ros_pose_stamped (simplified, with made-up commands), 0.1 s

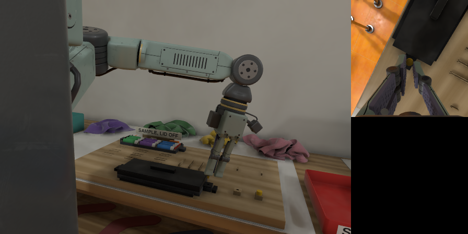R 629 -171 79, -9 20 -98, 92 39 0, 11. Base. Camera 66 -214 316, 95 25 -20, 26 -96 5
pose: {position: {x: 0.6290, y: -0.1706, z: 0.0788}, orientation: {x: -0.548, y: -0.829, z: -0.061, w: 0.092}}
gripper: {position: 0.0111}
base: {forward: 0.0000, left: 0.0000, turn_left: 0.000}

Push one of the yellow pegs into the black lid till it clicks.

pose: {position: {x: 0.6288, y: -0.1717, z: 0.0753}, orientation: {x: -0.549, y: -0.828, z: -0.062, w: 0.092}}
gripper: {position: 0.0063}
